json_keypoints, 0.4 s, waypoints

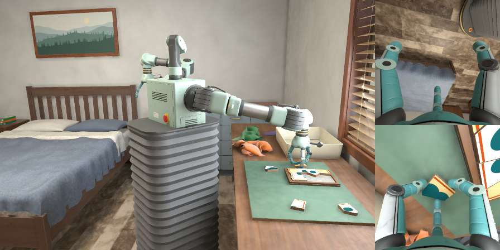R 537 -359 29, 0 0 -100, -98 22 0, 50, tips 0 -33 147, 28 16 147, -29 16 147. L 165 588 323, 0 0 -100, 0 -100 0, 142, tips 0 82 147, 71 -41 147, -71 -41 147. Base. Camera -708 -1206 584, 54 81 -23, 83 -56 -3
{"right": {"points": [536.9, -358.3, 149.2, 570.5, -366.5, 29.1, 502.5, -351.1, 29.3], "thumb": [0.0, -32.9, 146.8], "index": [28.2, 16.2, 146.8], "middle": [-28.9, 16.4, 146.9]}, "left": {"points": [164.9, 587.8, 443.2, 164.6, 506.6, 323.3, 164.7, 668.7, 323.1], "thumb": [0.0, 82.0, 146.6], "index": [71.1, -41.1, 146.5], "middle": [-71.1, -41.1, 146.5]}, "base": [0.0, 0.0, 0.000]}

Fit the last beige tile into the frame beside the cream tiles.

{"right": {"points": [537.1, -358.9, 152.5, 561.4, -365.0, 32.4, 511.8, -353.7, 32.6], "thumb": [0.0, -24.7, 145.0], "index": [18.4, 10.6, 144.2], "middle": [-19.0, 10.9, 144.2]}, "left": {"points": [164.9, 588.1, 443.0, 164.7, 506.9, 323.1, 164.8, 669.0, 322.9]}, "base": [-0.1, 0.1, 0.000]}
